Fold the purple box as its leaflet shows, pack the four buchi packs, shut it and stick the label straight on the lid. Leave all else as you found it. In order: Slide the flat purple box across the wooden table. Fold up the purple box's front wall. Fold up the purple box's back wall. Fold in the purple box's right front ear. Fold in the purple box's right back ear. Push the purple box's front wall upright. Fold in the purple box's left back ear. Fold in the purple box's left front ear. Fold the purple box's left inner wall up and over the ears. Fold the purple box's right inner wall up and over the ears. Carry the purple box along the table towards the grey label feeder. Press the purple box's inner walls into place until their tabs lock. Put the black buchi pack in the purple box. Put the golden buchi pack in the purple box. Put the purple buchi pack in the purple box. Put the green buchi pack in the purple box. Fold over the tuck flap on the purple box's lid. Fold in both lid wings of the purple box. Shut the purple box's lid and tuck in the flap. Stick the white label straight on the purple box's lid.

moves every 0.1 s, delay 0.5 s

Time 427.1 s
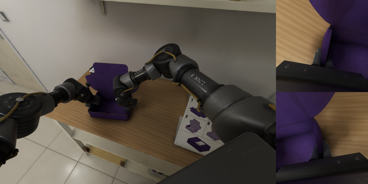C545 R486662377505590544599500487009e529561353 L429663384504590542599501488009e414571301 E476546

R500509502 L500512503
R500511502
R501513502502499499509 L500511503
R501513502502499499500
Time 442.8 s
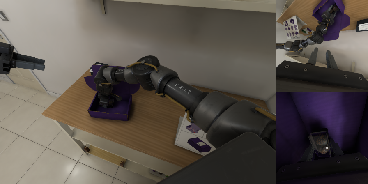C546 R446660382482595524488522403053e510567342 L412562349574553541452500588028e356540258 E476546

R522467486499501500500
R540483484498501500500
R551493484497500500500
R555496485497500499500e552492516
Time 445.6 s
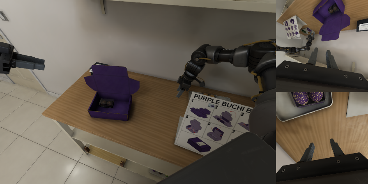C546 R571646391480598502468495405053e610551339 L412562349574553541452500588028e356540258 E476546

R555498503502501499500
R556498502502501499500
R555497503
R552498503501501500500
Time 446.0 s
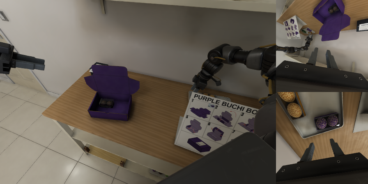C546 R595645393480598503466496406053e617551334 L412562349574553541452500588028e356540258 E476546

R532499503501501500500
R511500501
hold
hold
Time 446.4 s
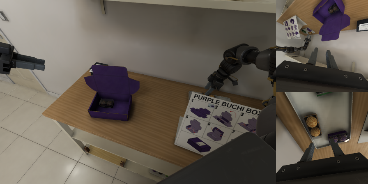C546 R619645394480598506465499406053e619552333 L412562349574553541452500588028e356540258 E476546

hold
hold
R496512501500500500510
R492523501
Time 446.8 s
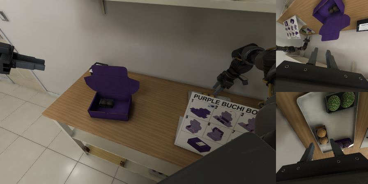C546 R627644394480598507465499406053e617554334 L412563349574553541452500588028e355540258 E476546

R491527501
R494524502501500500500
R495522502
R496520501
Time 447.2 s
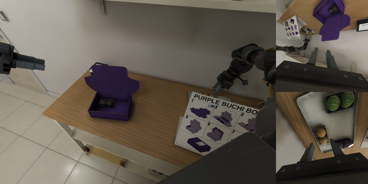C546 R626646395480598507465500407054e617555334 L412562349574553541452500588028e356540258 E476546

R497513501
hold
hold
hold
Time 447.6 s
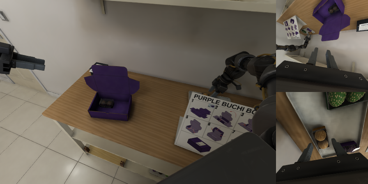C546 R624657395480598507465500406063e615561335 L412563349574553541452500588028e356540258 E476546

hold
R500500500500500500480
R500500500
hold
hold
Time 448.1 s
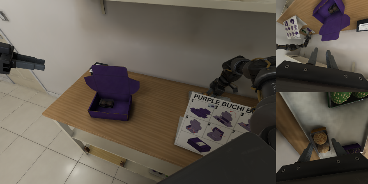C546 R623660396480598508465500406063e614563336 L412563349574553541452500588028e356540258 E476546

hold
hold
hold
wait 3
R500482500500500499497
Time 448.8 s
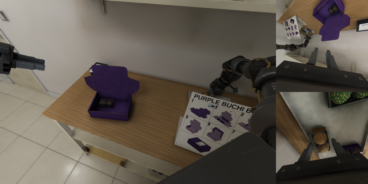C546 R623660396480598508465500406053e613563336 L412563349574553541452500588028e356540258 E476546

R499466500
R492461499
R483469497
R467480496500499500500
R452491495501498500500
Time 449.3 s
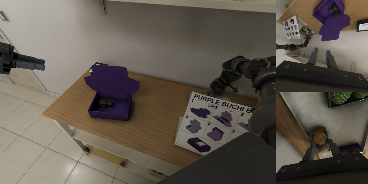C546 R623658395481598507465500406045e614562335 L412563349574553541452500588028e356540258 E476546

R445497493
R443497493501498500500
R444497492501498500500
R445497491501498500500
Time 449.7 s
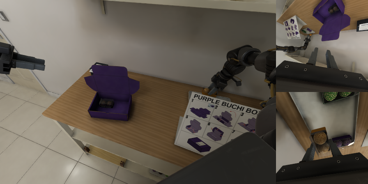C546 R615645395481598508465501406045e620553332 L412562349574553541452500588028e356540258 E476546

R444497491501499500500
R445498491501499500500e486497512
R445498489502498500500e485497513
R445498488502498500500e482498514
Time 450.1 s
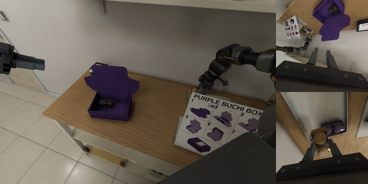C546 R592644392482598509467503406045e621552331 L412563349574553541452500588028e356540258 E476546

R445498487502498501500e480500514
R445498486502498501500e477499517
R446498484502498501500
R447498483502498501500
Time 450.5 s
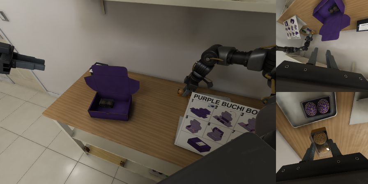C546 R569643388482598511469505405045e615551335 L412562349574553541452500588028e356540258 E476546

R447498481502497501500
R447497480503497501500
R447495481503497501500
R448494481503497501500e459497516 Le500500500
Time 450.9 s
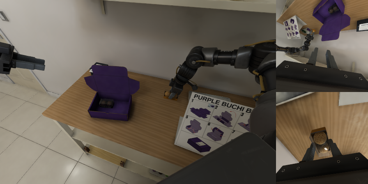C546 R545642382482597513472508404045e606551342 L412563349574553541452500588028e356541258 E476546

R447494482504497500500e454495516
R447493485504497500500e451495514
R445493491504496500500
R445495498503496499500
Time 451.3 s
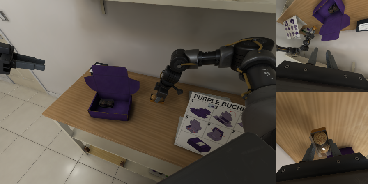C546 R523641374480597517475511404045e593552349 L412563349574553541452500588028e356541258 E476546

R445499503503496498500
R446501508503496498500
R447503512503497497500
R451504514502497498500e445500495
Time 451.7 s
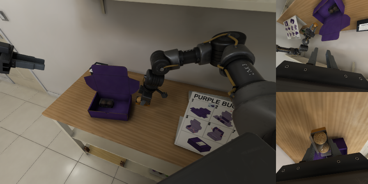C546 R500638369479596521480517404045e572550355 L412562349574553541452500588028e356540258 E476546

R468503509501498499500e465499495 Le499496498
Re489500498
R501499501
hold
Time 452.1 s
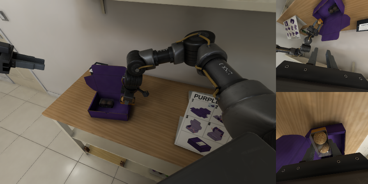C546 R477638372482595524486521403045e547551356 L412562349574553541452500588028e356540258 E476546

R501499501
hold
R499507502
R501519505
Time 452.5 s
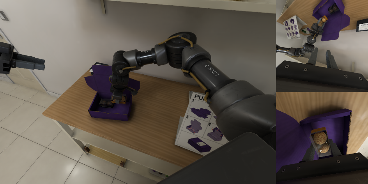C546 R469640374483595524488522403045e539551355 L413563349575553541452500588028e356539258 E476546

R503528507
R503530507
R502528506
R501525505501500500500
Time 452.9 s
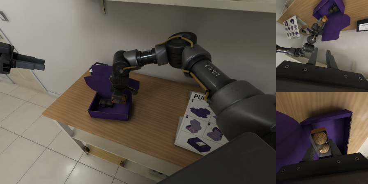C546 R469641375482595524488522403045e539552355 L412563349574553541452500588028e356539258 E476546

R500520504
R500516503
R501510502
R501505501
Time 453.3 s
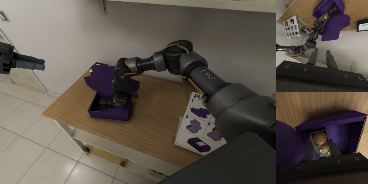C546 R470653377482595524488522403045e537560354 L412562349574553541452500588028e355539258 E476546

hold
hold
hold
R501503500500500499508
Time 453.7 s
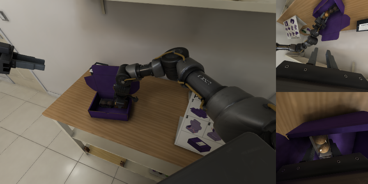C546 R470659379482595525488523403045e537565353 L412562349574553541452500588028e356539258 E476546

hold
hold
R500502501500500500500
hold
hold
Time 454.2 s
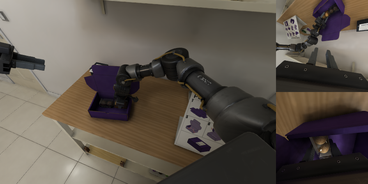C546 R470659379482595525488523403045e537565354 L412562349574553541452500588028e355540258 E476546

R501493498
R500481495e503484503
R499468492e504475504
R499458490
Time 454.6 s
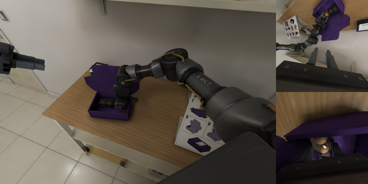C546 R470660379482595525488523403053e536566353 L412562349574553541452500588028e356539258 E476546

R507458485497499500500
R522467478494498501500
R535476474491496502500
R543483474491493502500
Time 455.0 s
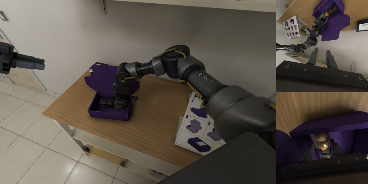C546 R470652377482595525488523403053e537559354 L412562349574553541452500588028e356539258 E476546

R548487478492491502500e555491500
R550492483495488502500e560492497
R551496492498486502500
R552501500501484501500
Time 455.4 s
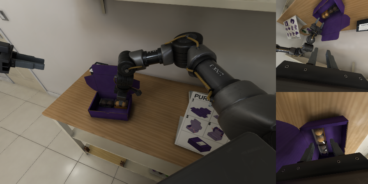C546 R478638369480596518490516402053e549551356 L412562349574553541452500588028e356539258 E476546

R553506507503482500500
R552507513505482499500
R551509516505482498500
R551509517505482497500e537500484
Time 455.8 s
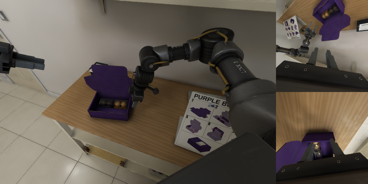C546 R498635362475597508506509401053e573549355 L412563349574553541452500588028e356540258 E476546

R550509517505482497500e533498484
R551508517504482497500e531498484
R552508517503482497500
R552508516502483496500
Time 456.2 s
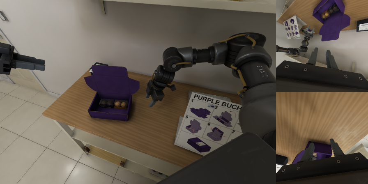C546 R520638367474596507532515407053e594550348 L412563349574553541452500588028e355540258 E476546

R552507514500483496500
R552505513499483496500
R553504512498483496500
R553503510496484495500e503495498
